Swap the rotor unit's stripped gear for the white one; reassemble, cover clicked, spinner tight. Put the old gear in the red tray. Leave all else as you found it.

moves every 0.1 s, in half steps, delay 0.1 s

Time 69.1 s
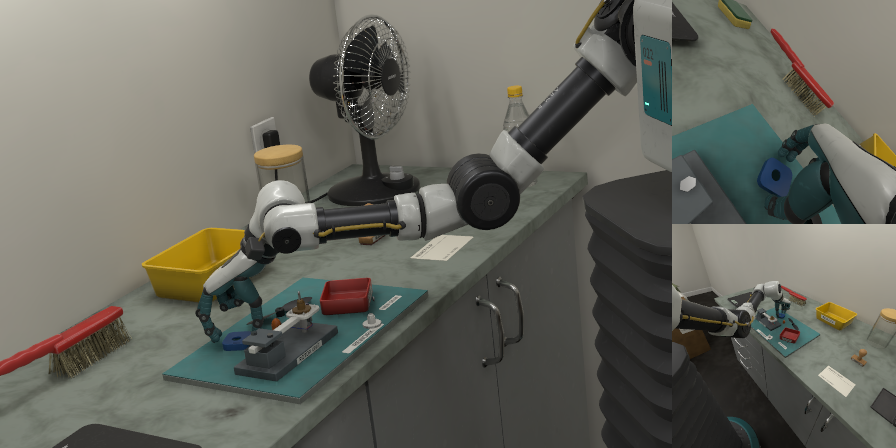C518 R434677662500600499402501521051t515514624i523579625m506581625r490540561l478540555e538630653

R523434494500516500500r500500502l500500502
R540428491500520500500r500500502l500500502
R566434489500524500500r500500502
R584444487501524498500r500500502
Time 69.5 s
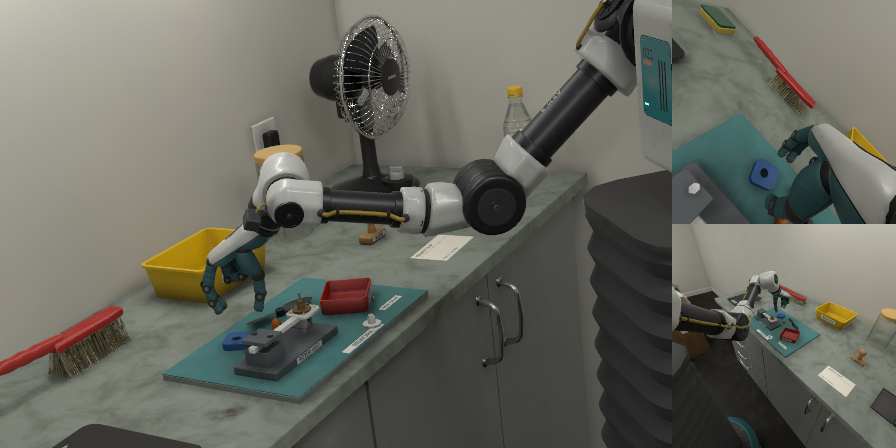C518 R439664661500600499406500533050t515514624i523579625m506580625r490540564l479539559e541633652

R589464486501524498500
R579482486501520498500
R563498489501516498500
R544508491501512498500
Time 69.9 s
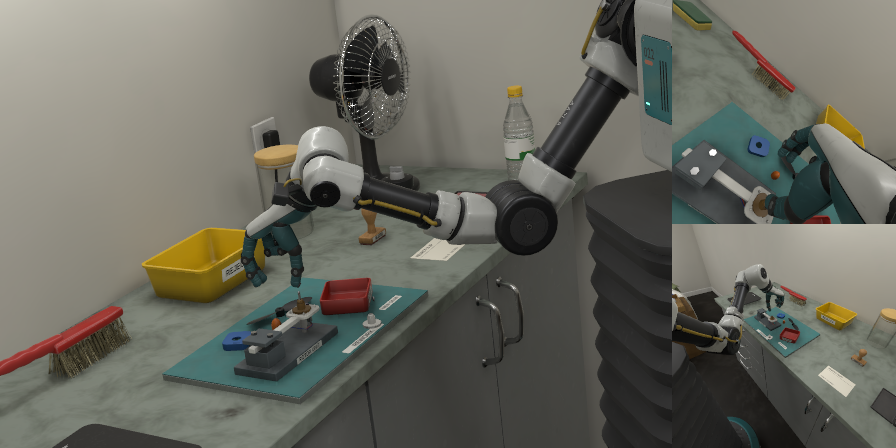C518 R456656659499600500413500549050t515514624i523579625m506580625r490540566l479539559e551641647

R523508494
hold
hold
R503502499t500506500i500494500m500494500
